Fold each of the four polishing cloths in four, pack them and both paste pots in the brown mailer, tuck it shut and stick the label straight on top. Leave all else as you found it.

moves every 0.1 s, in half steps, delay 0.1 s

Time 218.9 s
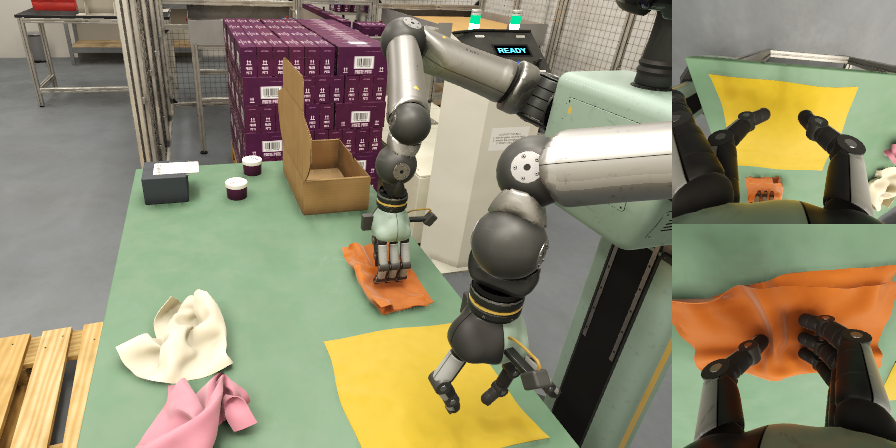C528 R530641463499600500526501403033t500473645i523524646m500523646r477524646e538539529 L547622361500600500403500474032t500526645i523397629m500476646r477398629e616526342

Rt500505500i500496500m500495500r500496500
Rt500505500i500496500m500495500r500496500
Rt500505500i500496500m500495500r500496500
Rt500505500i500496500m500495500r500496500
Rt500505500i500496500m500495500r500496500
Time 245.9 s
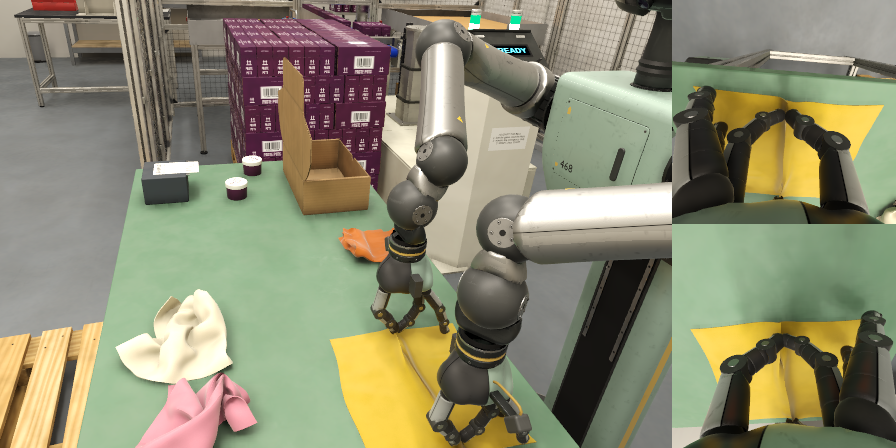C528 R531637417501600501597499526000t500493644i523589640m500502646r477578645e551533483 L546637361501600501403501474000t500510645i523419644m500494646r477423645e611538339

R501478503499500497500m500464472 L500476504499500497500
R499484502 L501482503i500501500
R499492504501500498500 Li500502501
hold
Rt500520488i500497502m500470479r500494503
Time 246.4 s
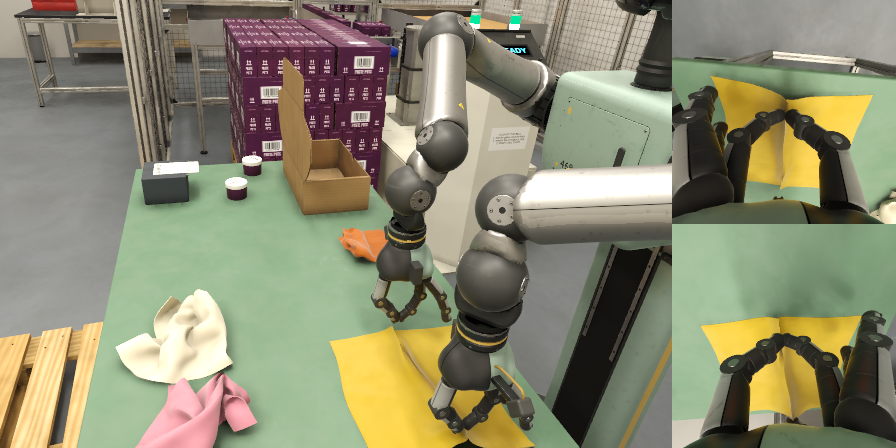C528 R531633417503600501597497526000t500493644i523589640m500503646r477578645e551531484 L546633362503600500403503474000t500510645i523421645m500494646r477423645e611537340

Rt500514492i500494503m500478486r500493503
Rt500507496i500493504m500487493r500493503
Rt500500499m500497498r500494502
R503500503t500499499i500500499m500498499r500504498
Ri500505497m500498499r500512495
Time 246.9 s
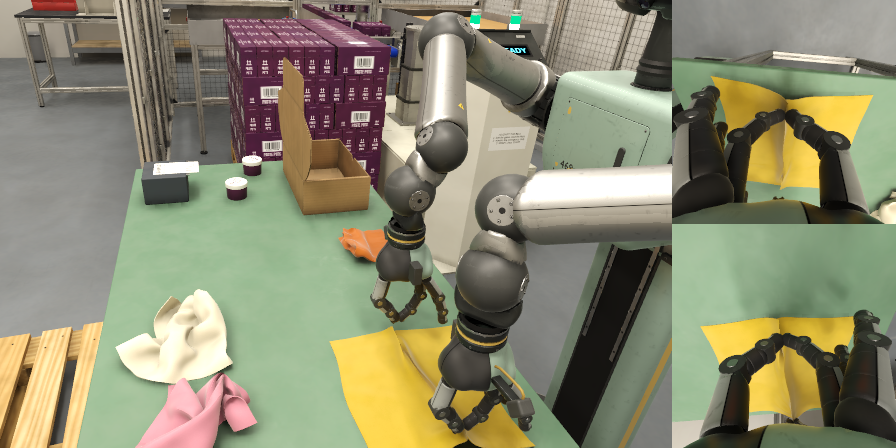C528 R531633417503600501597496526000t500491644i523582644m500504646r477570648e551531484 L546633362503600500403503474000t500510645i523422645m500494646r477423645e611537340

Ri500506496m500498499r500516493
Rr500513494
Ri500503498r500509495
Rt500502499i500503498
Rt500500499i500504498m500500499r500504497
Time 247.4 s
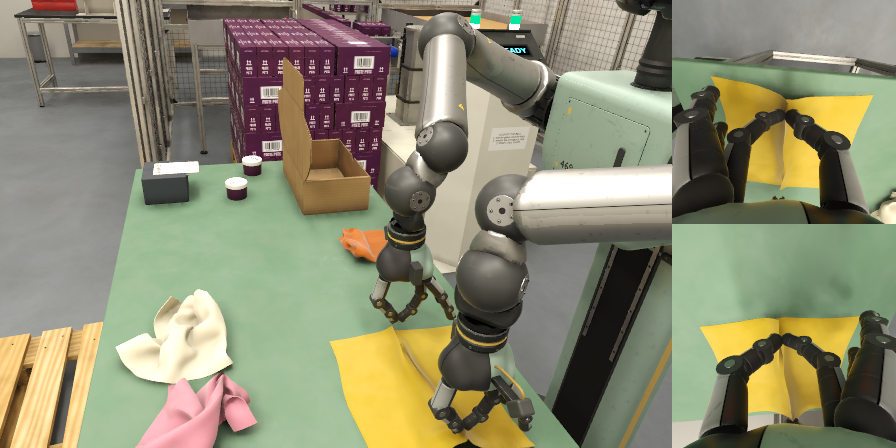C528 R531633417503600501597496526000t500490644i523587640m500505646r477586641e551532484 L546633362503600500403503474000t500510645i523422645m500494646r477423645e611537340

R501500503t500494500i500508495m500507500r500508495
R502504501499500502500t500488501i500511492m500516501r500511492
R502508501t500487501i500507494m500517501r500511492
R502508501499500502500i500505496m500512501r500508494
R500506500499500504500t500495500i500505496
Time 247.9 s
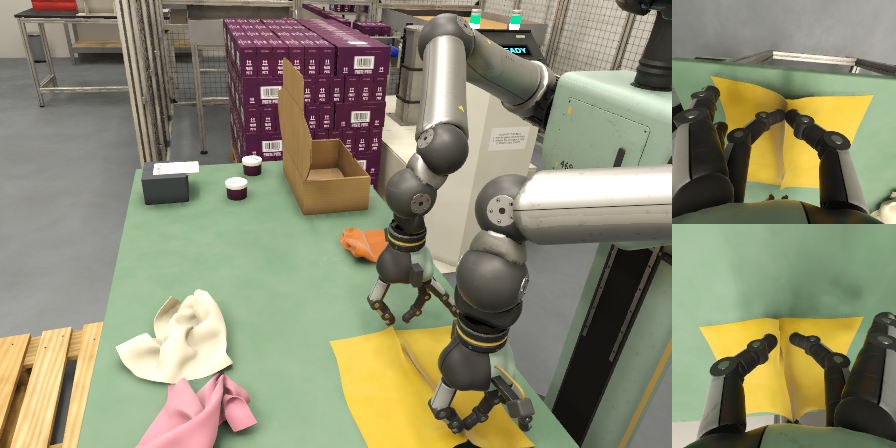C528 R531635417503600501597497526022t500479644i523598633m500519647r477600631e551532484 L546633362503600500403503474000t500510645i523422645m500494646r477423645e611537340

R500506500m500501500
R500508500499500502500
R500508500499500502500t500501500
R500504500499500502500r500502498
R502502501
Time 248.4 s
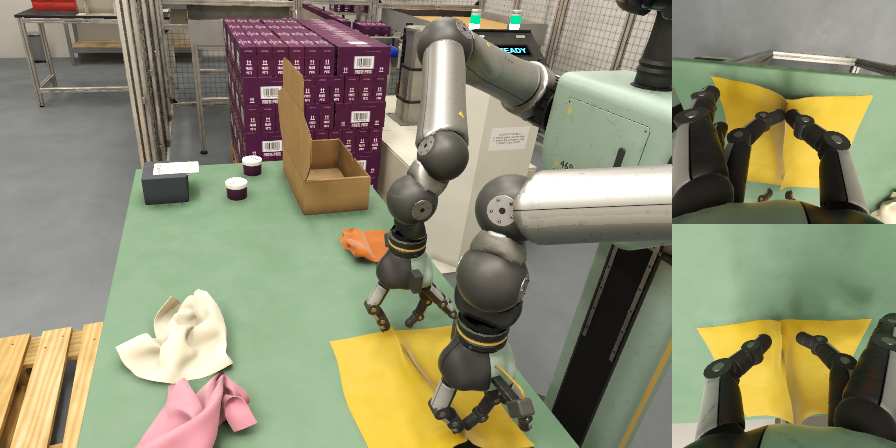C528 R530637416501600500597499526028t500476644i523601630m500522647r477601631e551533483 L546633362503600500403503474000t500510645i523422645m500494646r477423645e611537340

Rm500499500
hold
R501498503
hold
R501502503
R501508503
R501512503
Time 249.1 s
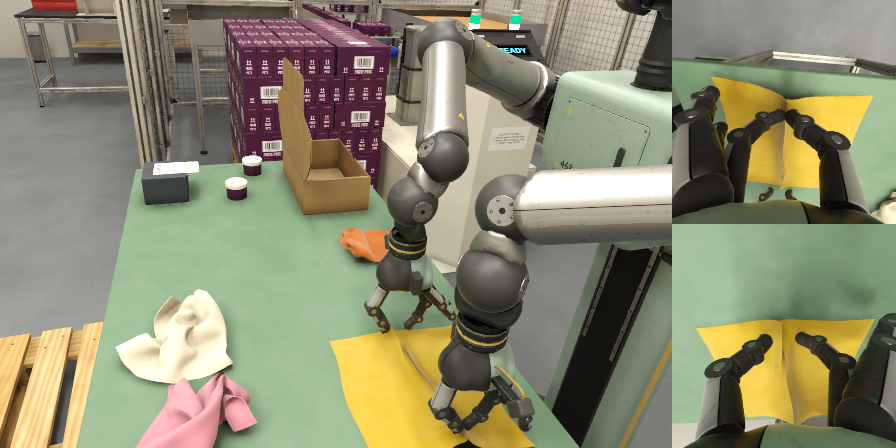C528 R530638416500600500597500526026t500477644i523601630m500521647r477601631e550534483 L546633362503600500403503474000t500510645i523422645m500494646r477423645e611537340

R503512503
R503512503
R501512503
R501508503
R501506503
